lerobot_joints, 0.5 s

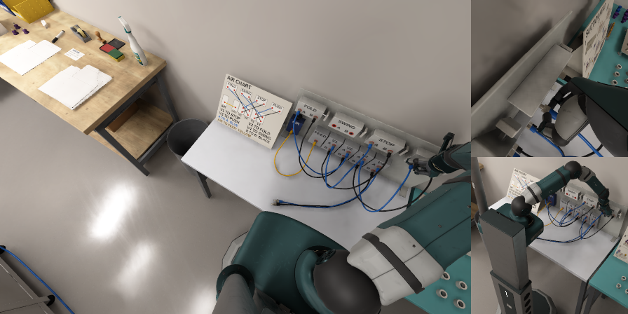R joints 26 59 79 26 71, 653 -250 1075, 28 50 -82, 4 -86 -51, 2, tips 18 34 106, 18 58 107, 7 45 62. Torso joints 915. Base. Camera -7 204 1846, 38 22 -90, 50 -86 0
{"j1.pos": 26.1, "j2.pos": 59.4, "j3.pos": 78.9, "j4.pos": 25.6, "j5.pos": 71.4, "grip.pos": 2, "thumb_x.pos": 18.2, "thumb_y.pos": 34.1, "thumb_z.pos": 106.5, "index_x.pos": 18.4, "index_y.pos": 58.0, "index_z.pos": 107.1, "middle_x.pos": 6.7, "middle_y.pos": 45.0, "middle_z.pos": 62.5, "t1.pos": 915.3, "forward.pos": 0.0, "left.pos": 0.0, "turn_left.pos": 0.0}

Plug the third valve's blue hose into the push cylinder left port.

{"j1.pos": 25.7, "j2.pos": 60.4, "j3.pos": 76.6, "j4.pos": 26.8, "j5.pos": 71.7, "grip.pos": 0, "thumb_x.pos": 19.9, "thumb_y.pos": 47.0, "thumb_z.pos": 100.7, "index_x.pos": 21.1, "index_y.pos": 45.6, "index_z.pos": 99.4, "middle_x.pos": 6.8, "middle_y.pos": 44.3, "middle_z.pos": 63.0, "t1.pos": 915.3, "forward.pos": 0.1, "left.pos": 0.0, "turn_left.pos": 0.0}
